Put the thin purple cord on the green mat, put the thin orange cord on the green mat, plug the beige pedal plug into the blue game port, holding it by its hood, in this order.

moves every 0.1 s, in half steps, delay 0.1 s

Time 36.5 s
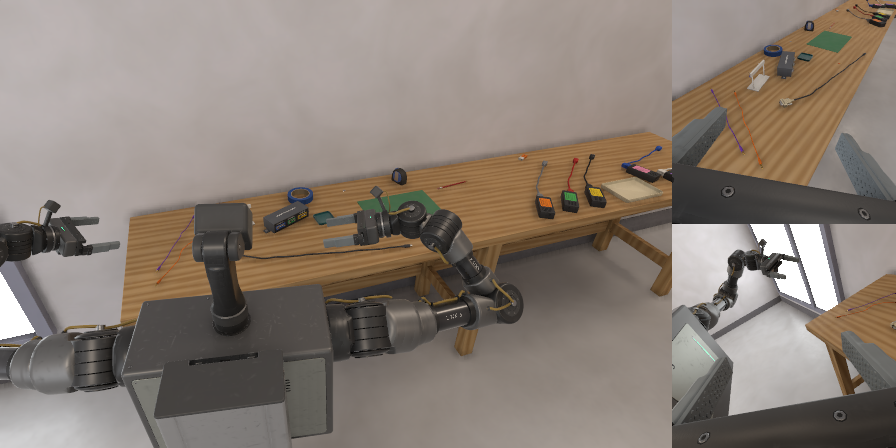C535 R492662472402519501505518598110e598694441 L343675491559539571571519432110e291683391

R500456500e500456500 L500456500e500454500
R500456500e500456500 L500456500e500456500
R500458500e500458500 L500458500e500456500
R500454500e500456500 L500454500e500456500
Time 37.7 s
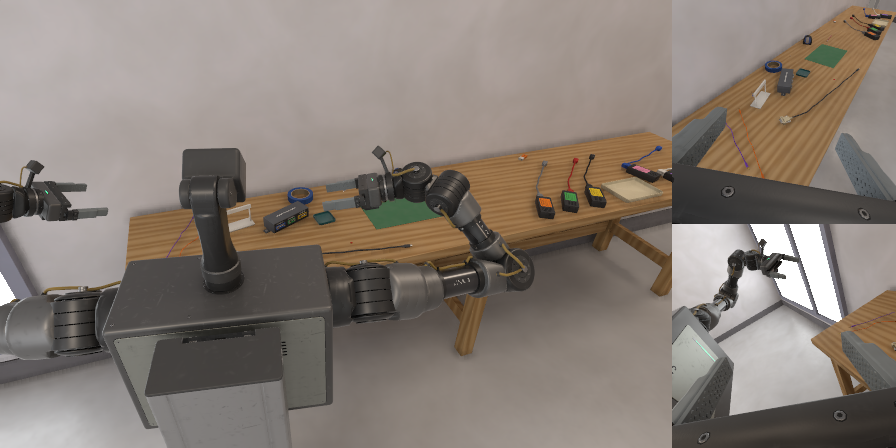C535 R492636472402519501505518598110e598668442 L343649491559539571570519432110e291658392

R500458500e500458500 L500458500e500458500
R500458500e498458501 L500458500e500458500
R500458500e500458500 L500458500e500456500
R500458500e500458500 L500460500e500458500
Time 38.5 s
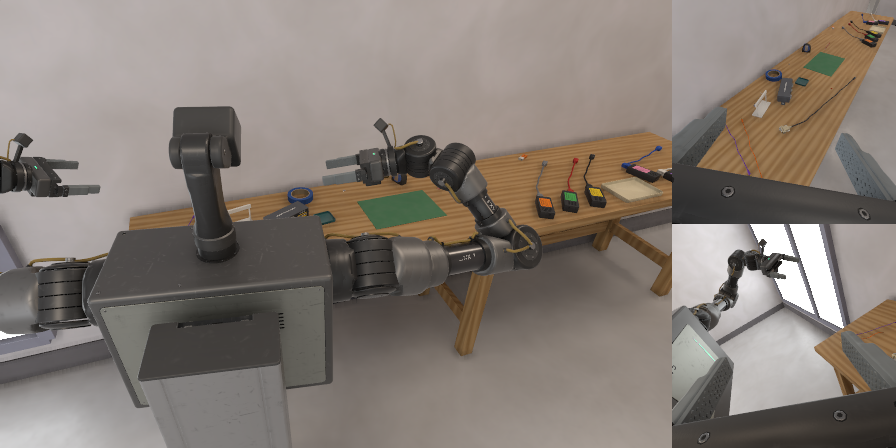C535 R492619472402519501505517598110e598652442 L343632491559539571570519432110e291641392

R500474500e500468494 L500474500e499462490
R499484498e500480494 L500484500e501474492
hold
hold
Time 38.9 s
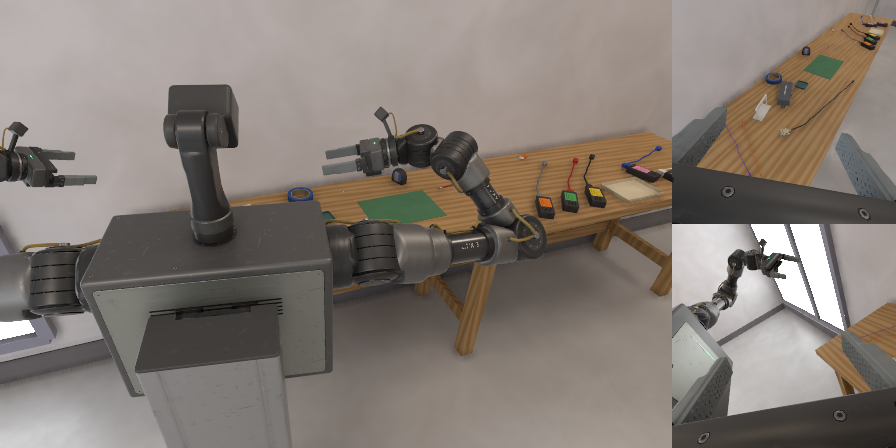C535 R492614471402519501505517598110e598645441 L343626491559539571571519432110e291634391

R501498502
L500498500
hold
hold
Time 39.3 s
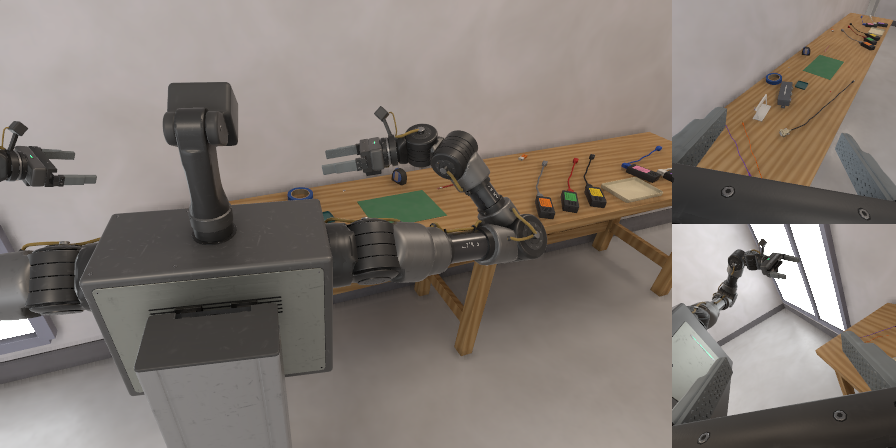C535 R492613472402519501505518598110e598645441 L343626491559539571570519432110e291634391

B500500496
B500500488
B500500477
B500500466
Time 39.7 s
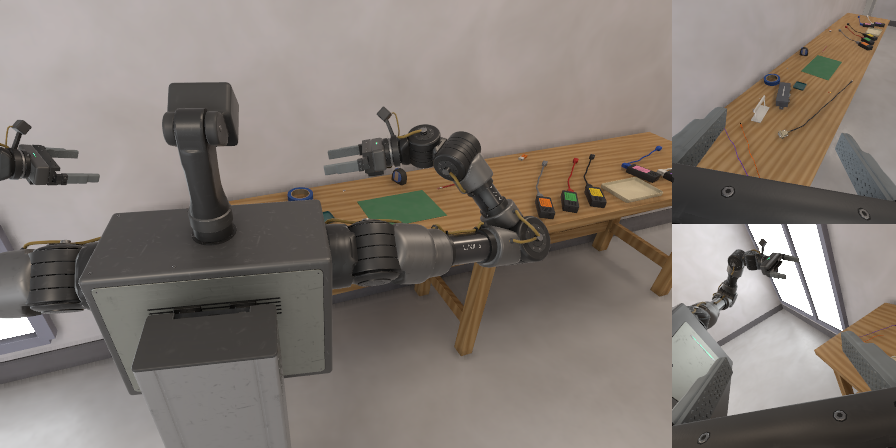C535 R494613470402519504507517598110e599645438 L346626493560539570569519430110e291633393

R504500499 L504498502 B500500457
B500500448
L503500500 B500500441
L503500500 B500500434
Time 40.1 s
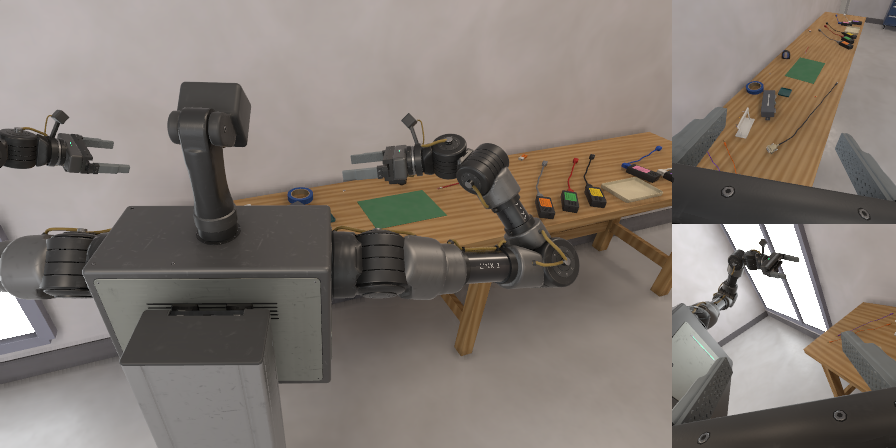C535 R507613464403519517520517596110e606645420 L363626507569539561559519421110e295634413

B500500429
R502500499 B500500425
B500500422
B500500420
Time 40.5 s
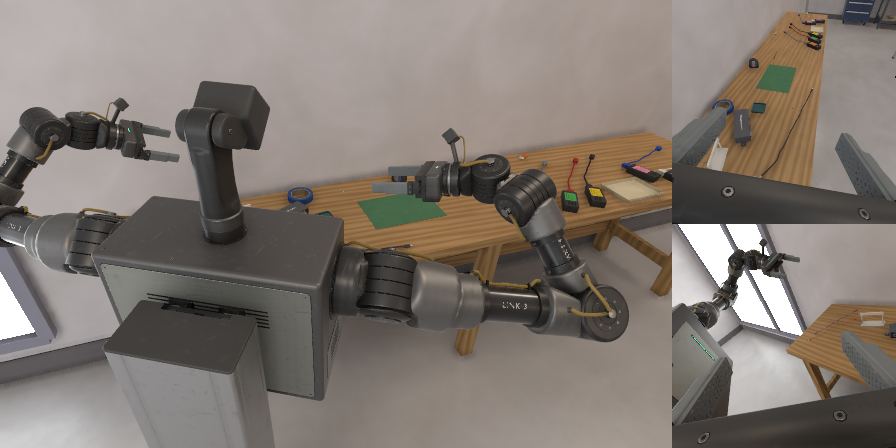C535 R525613450409519538541518590110e611645386 L394626523581539544540518410110e306634446

B500500420
B500500422
B500500423
B500500429
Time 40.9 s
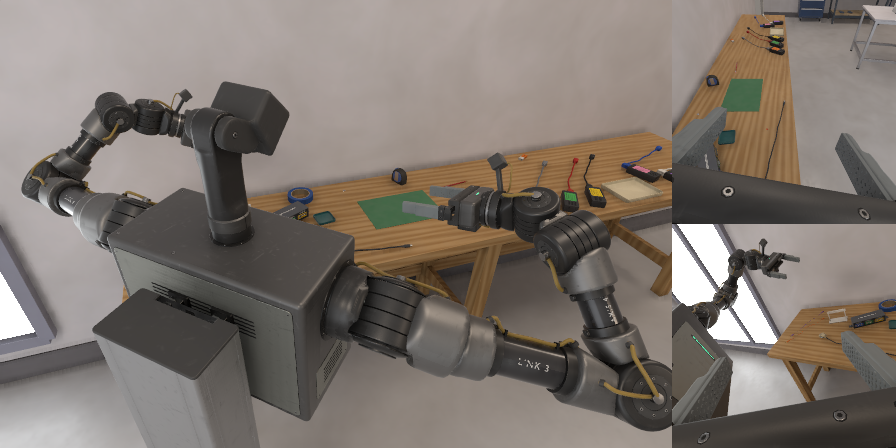C535 R540613430421519558561518577110e609645347 L431626533589539523517519403110e327634479

B500500434
B500500441
B500500448
B500500457
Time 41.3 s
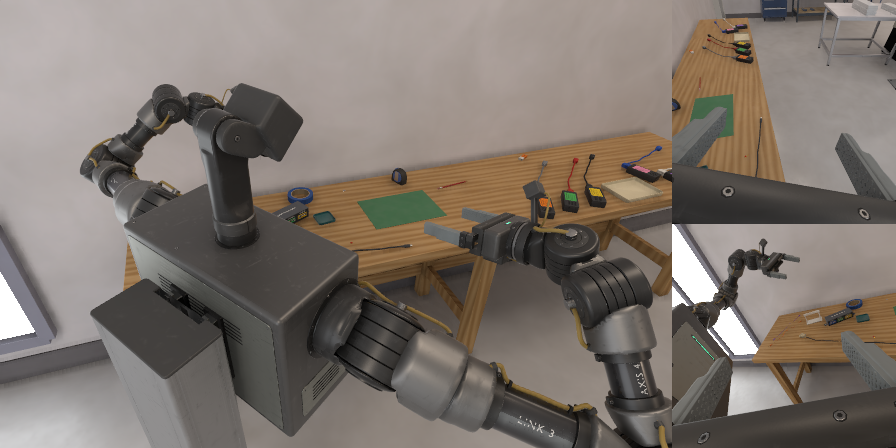C535 R549613412434519573575518564110e600645316 L462626534592539506498519402110e350634502

L497500500 B500500467
B500500476
L496500501 B500500486
R498498504 B501500495
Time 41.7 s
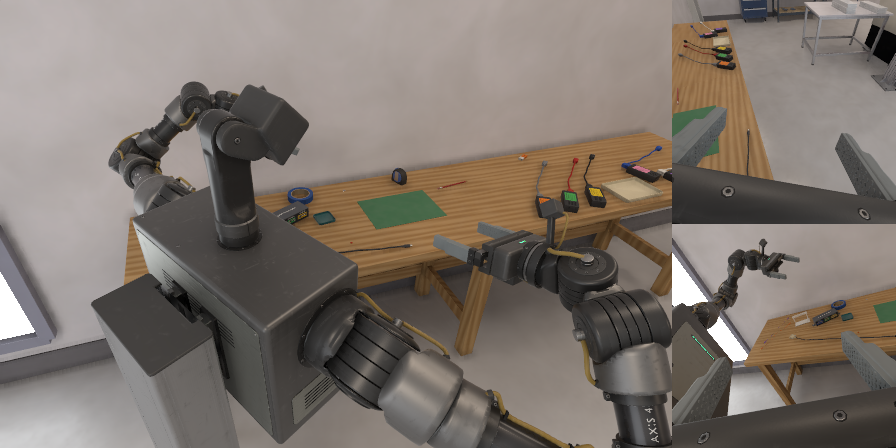C535 R552613402441519578581518557110e593645301 L476626532592539497489519402110e364634512

B506500500
R500500503 L498500501 B513500501
B520500501
B528500500
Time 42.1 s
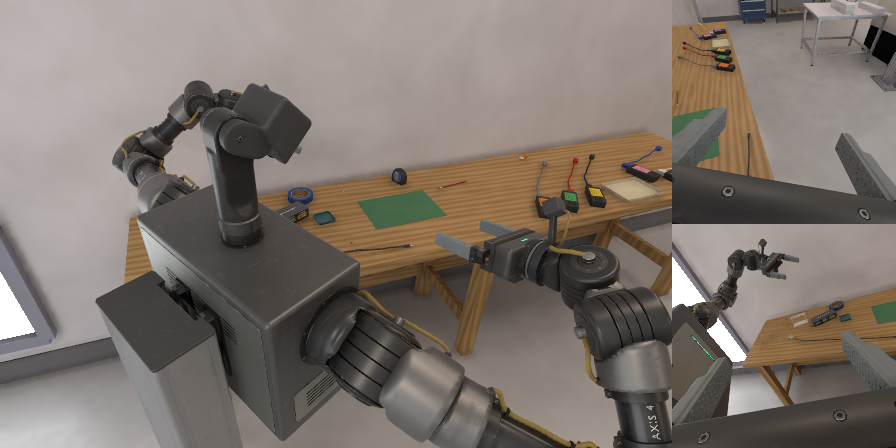C535 R554613404441519579581517556110e594645302 L478626534592539497489519402110e367633514

B536500500
B542500500
B547500500
B554500500
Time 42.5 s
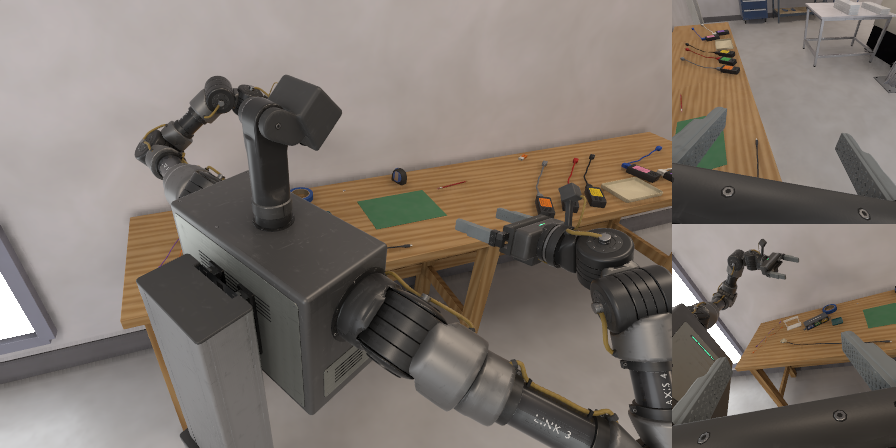C535 R566613416441519579581517556110e604645312 L490626546592539497489519402110e377633525

B559500500
B563500500
B566500500
B569500500
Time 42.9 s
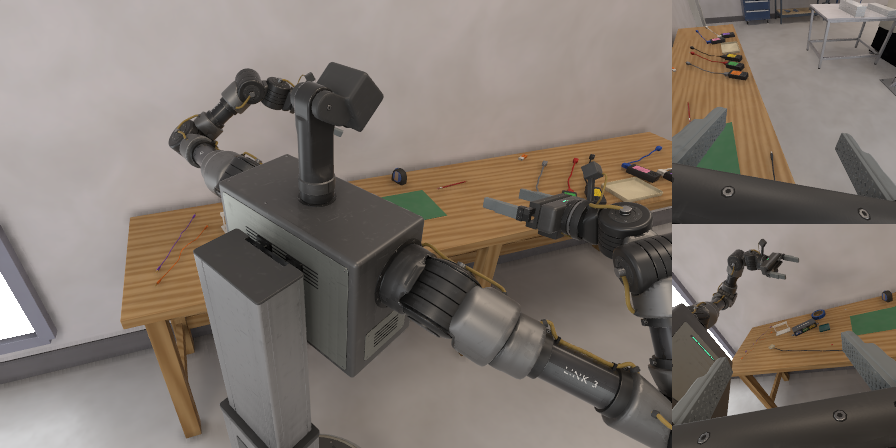C535 R584613435441519579581517556110e622645330 L508626565592539497489519402110e395633543

B571500500
B572500500
B572500500
B571500500
